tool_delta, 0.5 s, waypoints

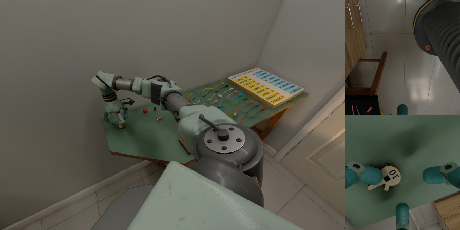R -277 554 511, 9 99 -11, -36 -7 -93, 52, tips 0 -34 135, 30 17 136, -30 17 136. L -400 266 -129, 0 100 0, 50 0 87, 142, tips 0 82 147, 71 -41 147, -71 -41 147. Base. Head -60 44. Camera 605, 0 70 72, 100 0 0

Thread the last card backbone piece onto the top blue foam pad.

R497495540499499501501i501500500m500500500 L500500500500500500500 B500500500
